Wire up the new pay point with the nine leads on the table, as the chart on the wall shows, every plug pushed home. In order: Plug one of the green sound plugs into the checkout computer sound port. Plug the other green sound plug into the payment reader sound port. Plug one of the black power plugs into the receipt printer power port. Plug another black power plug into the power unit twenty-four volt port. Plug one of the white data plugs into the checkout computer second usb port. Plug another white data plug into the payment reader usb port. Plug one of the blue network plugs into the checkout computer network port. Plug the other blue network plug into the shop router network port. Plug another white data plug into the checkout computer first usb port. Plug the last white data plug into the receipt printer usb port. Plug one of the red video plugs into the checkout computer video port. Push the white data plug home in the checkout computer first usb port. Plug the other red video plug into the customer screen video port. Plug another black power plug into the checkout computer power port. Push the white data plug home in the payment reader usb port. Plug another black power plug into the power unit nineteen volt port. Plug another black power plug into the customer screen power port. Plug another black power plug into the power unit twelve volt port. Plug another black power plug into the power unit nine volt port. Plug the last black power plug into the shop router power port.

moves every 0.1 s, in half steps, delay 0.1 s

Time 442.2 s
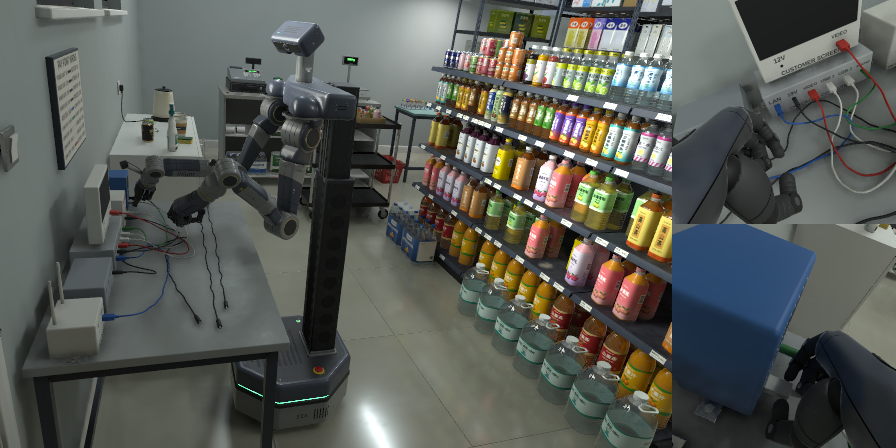C521 R317677701467593488469501595009t517530606i518564607m507543574r490540566l479539559e414638714 L401645593490594533595499531008t518470606i518436608m506456574r490460566l479460559e472649622

Ri501496500
Ri500496500
Rt500497500i500496500
Rt500502499i500497499
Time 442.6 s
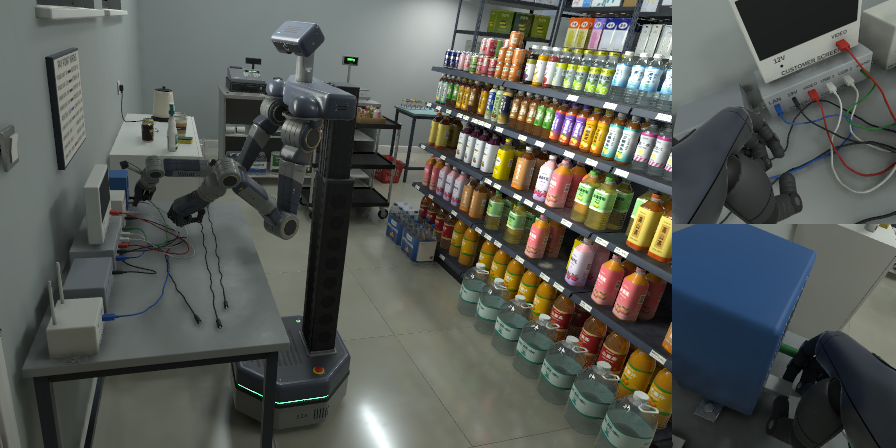C521 R317677701467593488469502595007t518530606i518560608m507543574r490540566l479539559e414638714 L401645593490594533595499531008t518470606i518436608m506456574r490460566l479460559e472649622

Rt501511495i502491495m500500498r500500497l500500498
Rt502519491i503486491m500500497l501500497
Rt502519490i503485490m500500497r500500497
Rt502519490i503483490m500500497r500500497l501501497
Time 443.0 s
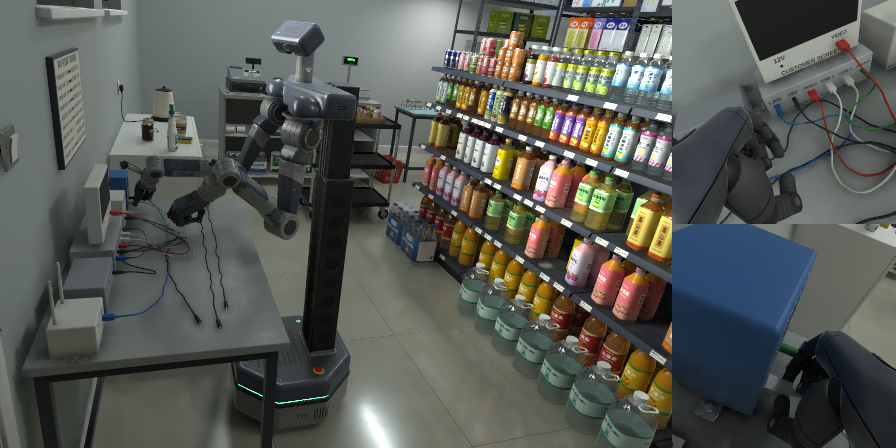C521 R317677701467593488469502595003t518533605i519559607m507543571r490540563l479539557e414638714 L401645593490594533595499531008t518470606i518436608m506456574r490460566l479460559e472649622

Rt502519490m500500497r500500497
Ri503482490m500500497r500500497l500500498
Rm500500497r500500497l500500498
Rt503521487i504480487m500500497l500501498
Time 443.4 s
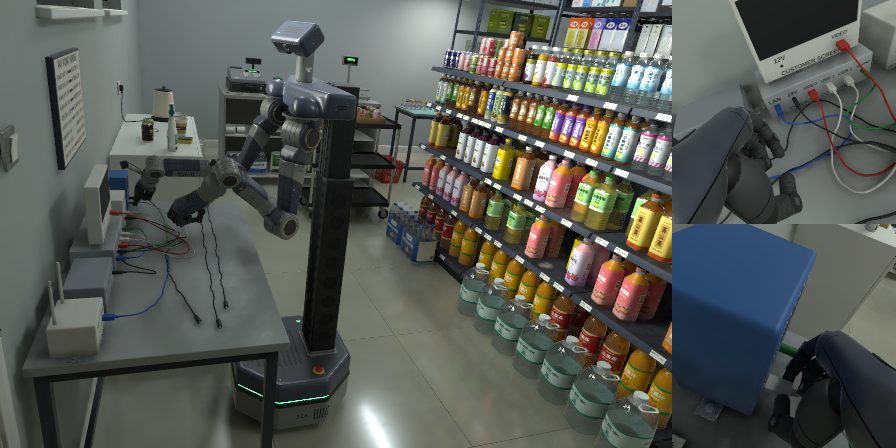C521 R317677701467593488469502595003t517533606i518559607m507543568r490540560l479540554e414638714 L401645593490594533595499531008t518470606i518436608m506456574r490460566l479460559e472649622

R498498499t504523485i505479485m500500497r500501497l500501498
R495498496t504524485i505478485m500500497l500501498
R494496495m500501498
R492496494m500501498r499501499l500501499
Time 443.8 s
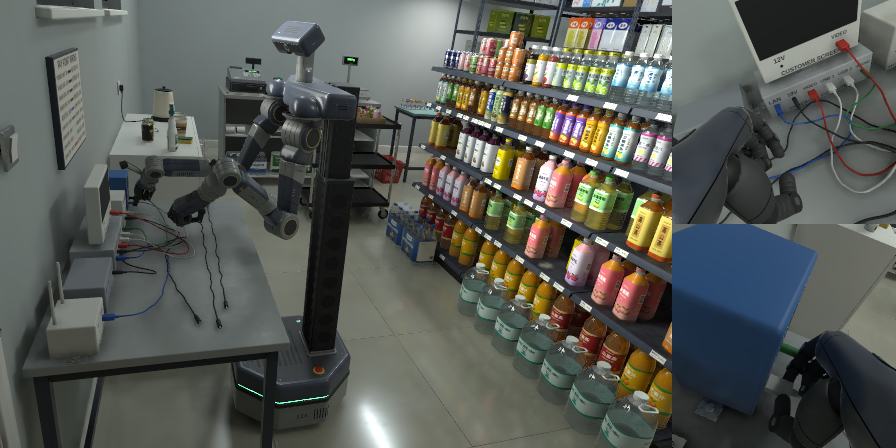C521 R317677701467594488470502595002t517534606i518559607m507544564r490541557l478541552e413638714 L401645593490594533595499531008t518470606i518436608m506456574r490460566l479460559e472649622

R489496492
R486496492
R484496491499498502500m500501500r500502499
R481496492
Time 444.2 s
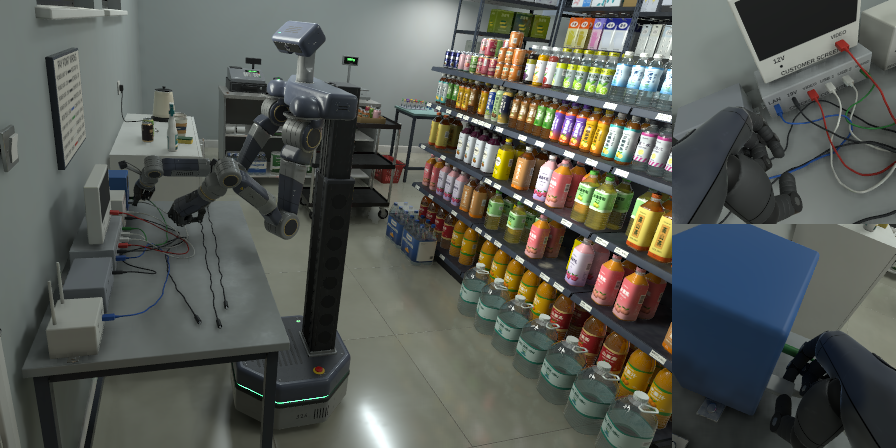C521 R316677700467594488470502595003t515534606i518559607m507544563r490542556l478542551e412637713 L401645593490594533595500531008t518470606i518436608m506456574r490460566l479460559e472649622

hold
hold
hold
R494496498
R503498502
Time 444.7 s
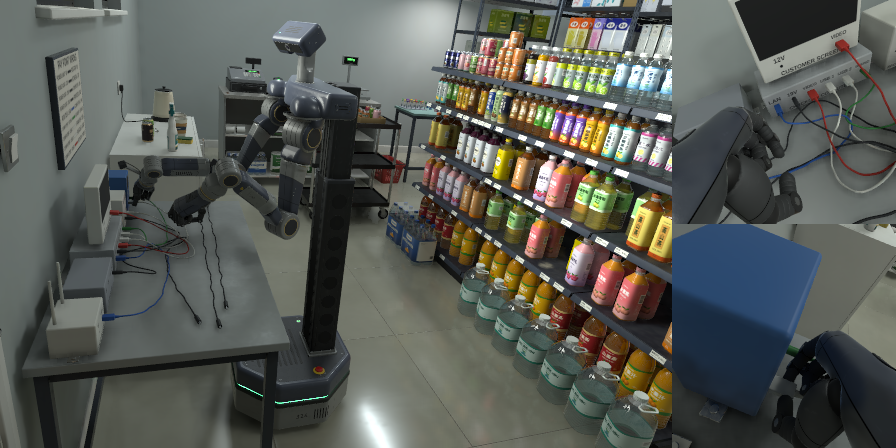C521 R316677700467593488470502595003t514534606i518559607m507545563r490543556l478542551e412637713 L401645593490594533595500531008t518470606i518436608m506456574r490460566l479460559e471649622

R506498502
R506498502
hold
hold
